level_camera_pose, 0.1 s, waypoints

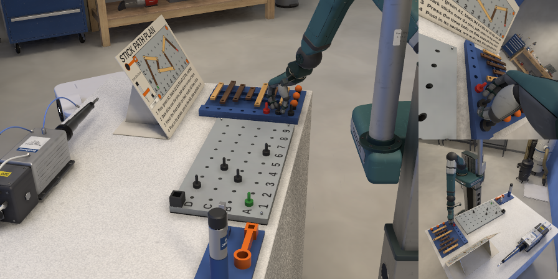R 194 828 1674, 0 100 0, -55 0 83, 26, tips 15 27 124, 23 67 125, 6 67 125. Base. Camera 1774, -2 49 87, 100 4 0
R548707668500600500445500583026t500500500i500500500m500500500 B500500500

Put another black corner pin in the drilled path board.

R548708669500600500445500583026t500499500 B500500499
